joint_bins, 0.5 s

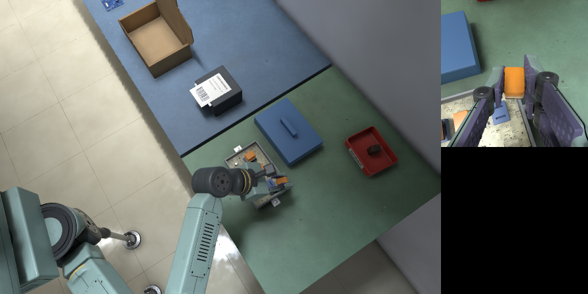R joints 75 105 -78 125 -114 71 69, 775 -102 123, 71 -14 -69, -19 -98 1, 20. Torso joints 538. Base. Camera 583 -269 992, 9 36 -93, 90 -43 -8

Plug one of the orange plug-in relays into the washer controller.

145 109 121 143 135 90 73 26 129 128 128 128
